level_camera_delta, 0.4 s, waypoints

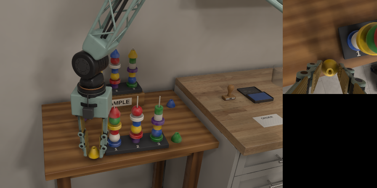R -140 669 808, 0 100 0, 100 0 -10, 43. Base. Camera 720, 2 47 88, 100 -5 0

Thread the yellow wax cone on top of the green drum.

R548415507500500500495 B500500500
